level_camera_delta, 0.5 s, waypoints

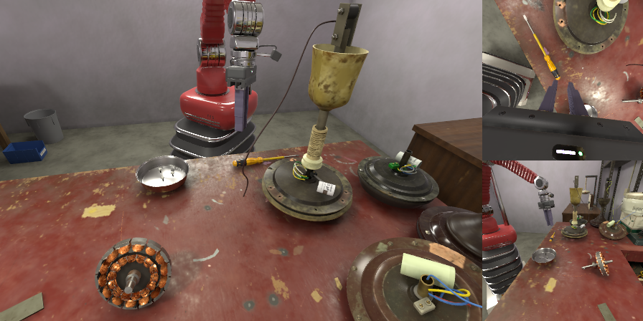R 12 325 658, 0 99 -15, -28 -14 -95, 26. Camera 479, 2 57 82, 100 -4 0

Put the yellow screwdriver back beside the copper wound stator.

R616545541515460551500
